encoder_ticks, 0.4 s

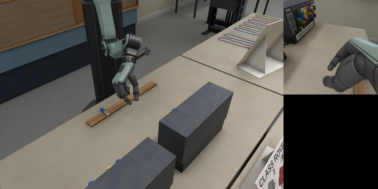R joints -20 14 110 -28 -85 77, 672 135 112, 41 31 -86, 60 -80 0, 8, tips 20 37 149, 21 75 150, 8 52 90, -13 49 80. Torso joints 617. Base. Camera 1484 90 754, -79 9 -60, 11 99 0
1815,2202,3295,1734,1084,2928,8,20,37,149,21,75,150,8,52,90,-13,49,80,617,0,0,2048

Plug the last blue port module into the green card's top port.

1931,2099,3375,1814,1150,2829,7,20,37,149,21,75,150,8,52,90,-13,49,80,617,0,0,2048
